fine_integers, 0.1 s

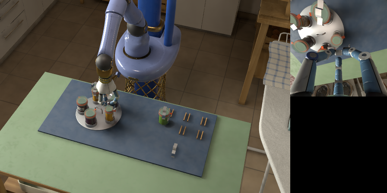R 536 10 174, -1 1 -100, 74 68 0, 20, tips 0 -19 146, 18 11 146, -12 7 144. Base. Camera 1719 542 1537, -67 -20 -72, -31 95 3
53584,1020,17413,-12608,-28664,-92,2025,0,-1947,14625,1803,1081,14574,-1196,707,14378,0,0,0

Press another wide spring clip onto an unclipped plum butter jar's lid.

55534,-3709,16788,-12676,-28687,-22,521,0,-1640,14428,1511,642,14387,-1221,684,14441,1,-9,-1
